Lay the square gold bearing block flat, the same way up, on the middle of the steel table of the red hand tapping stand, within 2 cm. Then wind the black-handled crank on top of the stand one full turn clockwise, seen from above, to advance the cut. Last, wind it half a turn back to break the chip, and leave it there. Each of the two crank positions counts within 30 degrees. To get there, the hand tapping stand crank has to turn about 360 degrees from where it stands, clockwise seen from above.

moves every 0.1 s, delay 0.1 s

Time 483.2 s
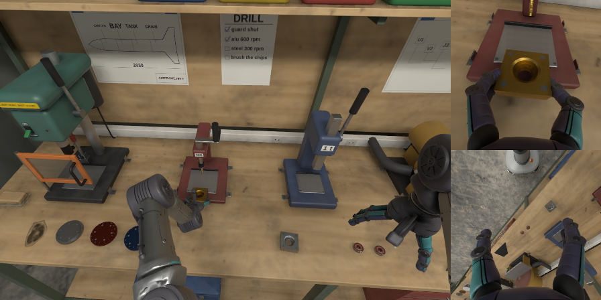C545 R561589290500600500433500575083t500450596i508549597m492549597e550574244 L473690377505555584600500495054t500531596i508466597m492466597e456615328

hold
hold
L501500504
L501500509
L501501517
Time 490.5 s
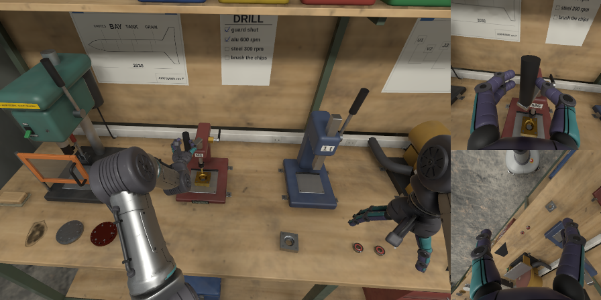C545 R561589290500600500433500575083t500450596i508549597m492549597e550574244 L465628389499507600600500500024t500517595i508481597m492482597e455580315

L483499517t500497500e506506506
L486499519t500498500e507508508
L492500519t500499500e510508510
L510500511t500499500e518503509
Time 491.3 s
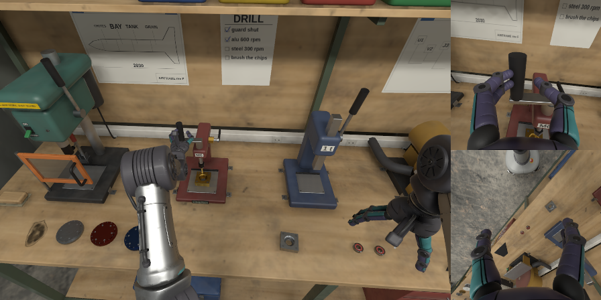C545 R561589290500600500433500575083t500450596i508549597m492549597e550574244 L463628400499507600600500501026t500516596i508478597m492479597e465584321

L506499524i500505499m500504499
L510499521i500506499m500505499
L513499519i500506499
L516499517i500507499m500506499
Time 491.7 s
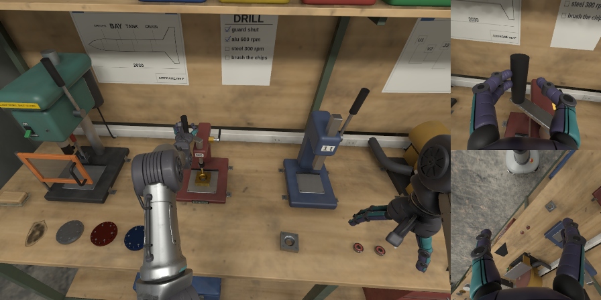C545 R561589290500600500433500575083t500450596i508549597m492549597e550574244 L466628410499507600600500501029t500519596i508478597m492479597e467590324

L519499515i500507499
L521499512i500507499m500507498
L522499508i500507499
L524499505
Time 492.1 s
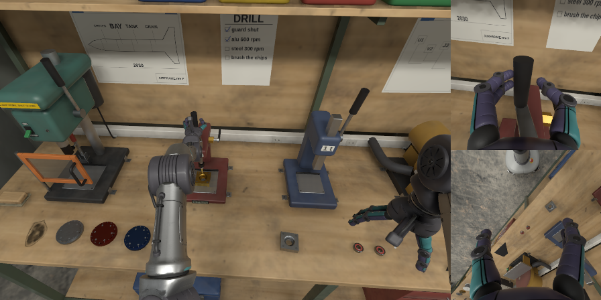C545 R561589290500600500433500575083t500450596i508549597m492549597e550574244 L473628417499507600600500501027t500519596i508481597m492481597e473595327

L525499502
L524499498
L523499495i500503499m500503500
L521499491500504500500
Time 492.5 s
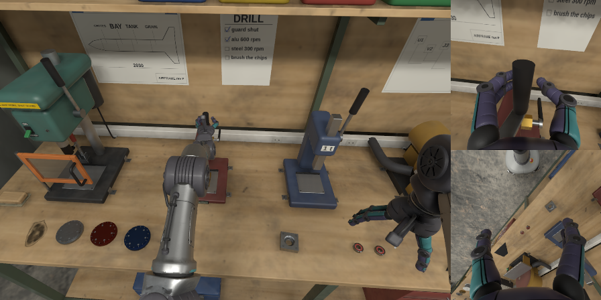C545 R561589290500600500433500575083t500450596i508549597m492549597e550574244 L483628418499507600600500501024t500519596i508484597m492483596e480596328

L518499487500507500500i500502499
L514500483500511500500i500501500m500502500
L511500481500514500500
L507499479500516500500i500499500
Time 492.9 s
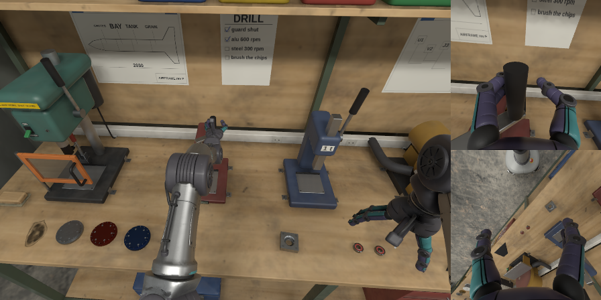C545 R561589290500600500433500575083t500450596i508549597m492549597e550574244 L491628413509507599600500491024t500519596i508484596m492483596e480592326

L504500478500515500500m500501500
L502500485500509499500
hold
hold
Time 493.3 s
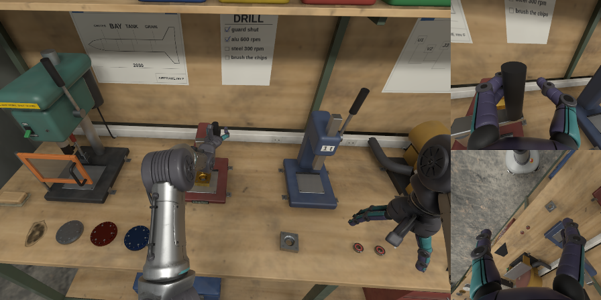C545 R561589290500600500433500575083t500450596i508549597m492549597e550574244 L494628405529507596596500471025t500519596i508483597m492483597e471588324

Li500499500
L499499499m500501500
L493499496500499500500
L488500493500497500500
L491499490501491500500
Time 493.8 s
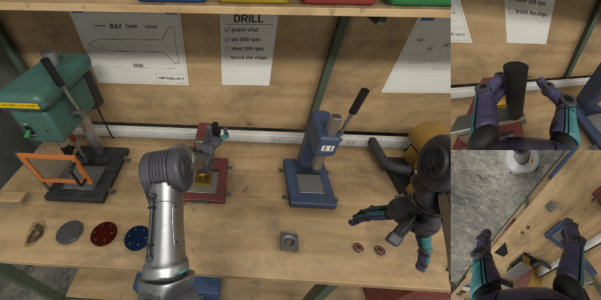C545 R561589290500600500433500575083t500450596i508549597m492549597e550574244 L493628404528507596596500472025t500519596i508482596m492482597e470587324

L497499488500485500500m500500499
L500500487500482501500m500499500
L499500488500483501500m500499500
L492500493500489500500
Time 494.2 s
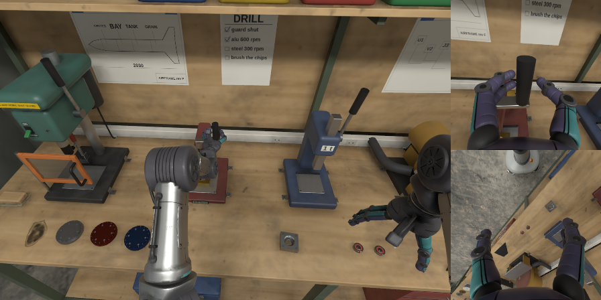C545 R561589290500600500433500575083t500450596i508549597m492549597e550574244 L490628400510507599600500490025t500519596i508482597m492483597e476583322

L487500499
L490500511500499500500
L497499522
L498499526
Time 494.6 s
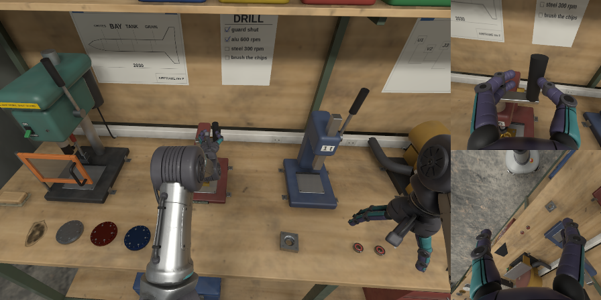C545 R561589290500600500433500575083t500450596i508549597m492549597e550574244 L486628400500507600600500500027t500521596i508482597m492482597e478583322

L494500526t500498500
L490500523t500498500
L487500520t500497500
L483500518
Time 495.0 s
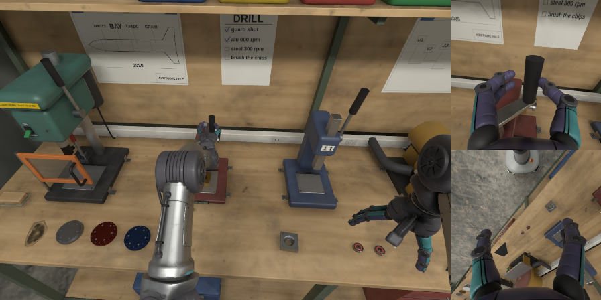C545 R561589290500600500433500575083t500450596i508549597m492549597e550574244 L484628411500507600600500500027t500520596i508482597m492482597e477590325

L480500515
L477500511
L475500508
L475500504t500497499
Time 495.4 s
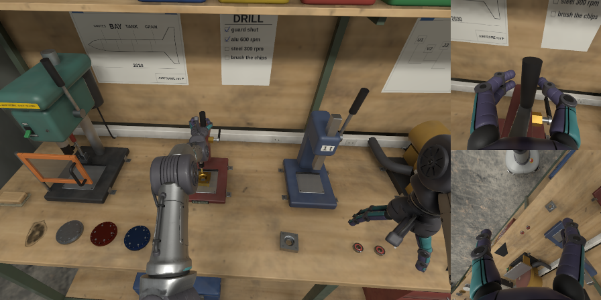C545 R561589290500600500433500575083t500450596i508549597m492549597e550574244 L476628417500507600600500500027t500520596i508482597m492482597e472596327

L475499501
L475499496t500496499
L476500492
L480500488t500495499e487492494
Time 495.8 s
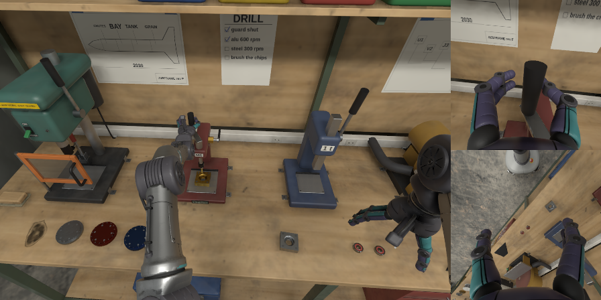C545 R560589290500600500433500575083t500450596i508549597m492549597e550574244 L465628418500507600600500500027t500520596i508482597m492482597e464597327

L484499485
L488499482
L492500481
L495500487t500495499
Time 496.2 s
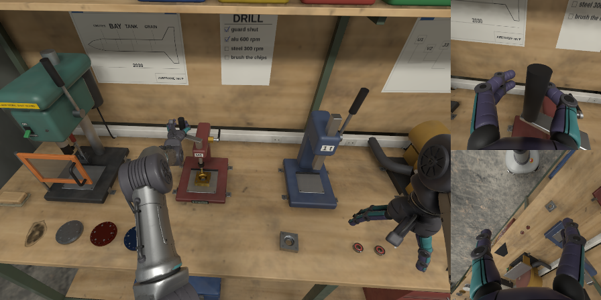C545 R560589290500600500433500575083t500450596i508549597m492549597e550574244 L458628412500507600600500500026t500520596i508482597m492482597e459592324

hold
hold
L499499499
R499499499 Lt500498499i500498500m500498500
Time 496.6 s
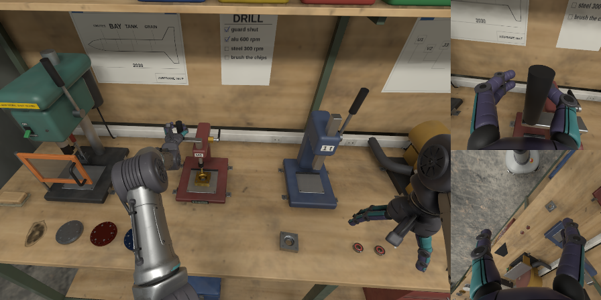C545 R560589290500600500433500575083t500450596i508549597m492549597e550574244 L457628408499507600600500501026t500519596i508482597m492482597e458590322

L500499499t500502500i500494500m500494500
L502500499t500506500i500491500m500491500
L505500500t500511500i500489500m500489500
L507499500t500515500i500488500m500488500
L506499496t500514500i500488500m500488500
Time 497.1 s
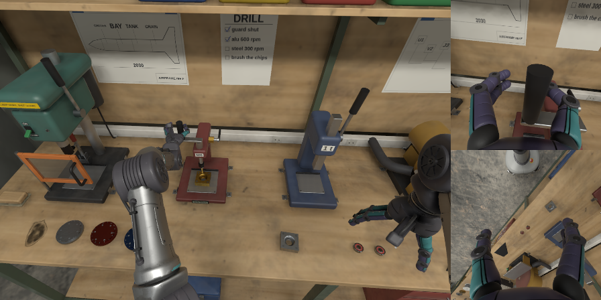C545 R561588290500600500433500575083t500450596i508549597m492549597e550574244 L458628409499507600600500501039t500524596i508474597m492475597e459590323

L504499490t500513500i500488500m500488500
L502498481t500512500i500488500m500488500
L501499472t500510501i500488500m500488500e505481490
L501498464t500507501i500491500m500490500e516476489
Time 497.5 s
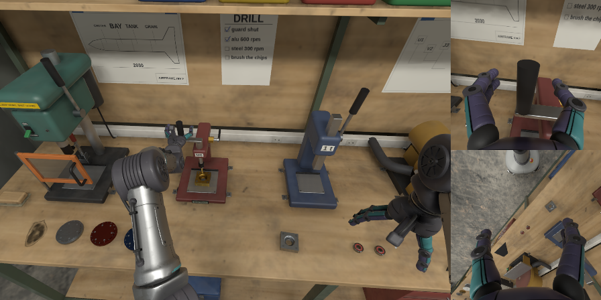C545 R561589290500600500433500575083t500450596i508549597m492549597e550574244 L460628404500507600600500500069t500541596i508460597m492460597e459587321

L501496458t500505500e524474488
L500495455t500503499i500498500e528476487
L500495455e525481487
L500496464m500501500e519487490
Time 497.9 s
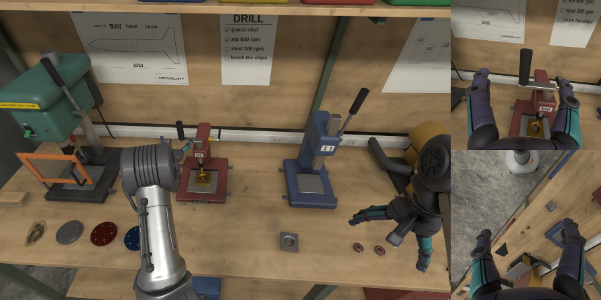C545 R561589290500600500433500575083t500450596i508549597m492549597e550574244 L460627387500507600600500500083t500549597i508451597m492450597e468576316

L500498475e515493494
L500499488e509497498
L500500496
hold
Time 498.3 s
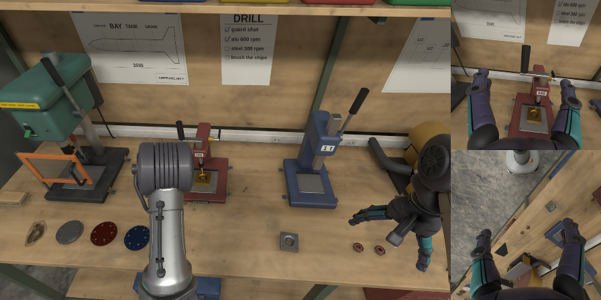C545 R561589290500600500433500575083t500450596i508549597m492549597e550574244 L460625375499507600600500500083t500550596i508451597m492451597e475572313

hold
hold
hold
hold
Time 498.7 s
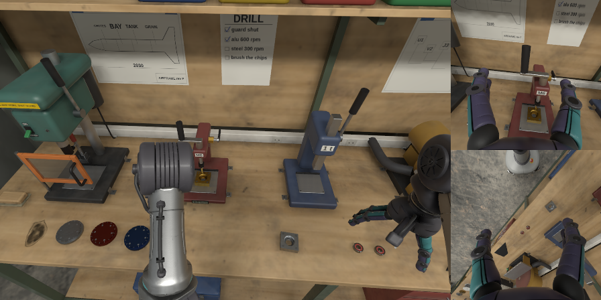C545 R561589290500600500433500575083t500450596i508549597m492549597e550574244 L460626375499507600600500500083t500550596i508451597m492451597e475573313

hold
hold
hold
hold
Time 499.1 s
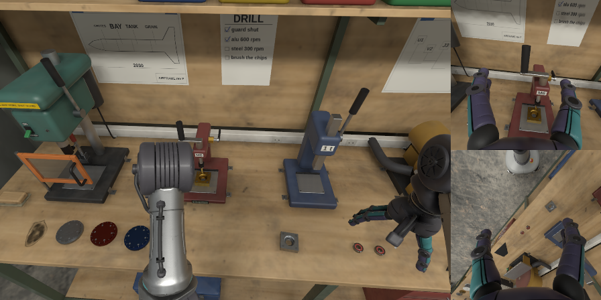C545 R561589290500600500433500575083t500450596i508549597m492549597e550574244 L460626375499507600600500500083t500550596i508451597m492451597e475573313

done
